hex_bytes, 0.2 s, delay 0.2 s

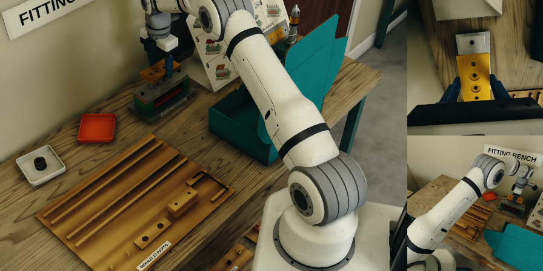R -125 931 1230, -1 100 0, 73 1 -69, 58. Base. Camera 1913, 0 70 71, 100 0 0

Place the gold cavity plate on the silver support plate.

8037FA8367E8814803907800800800
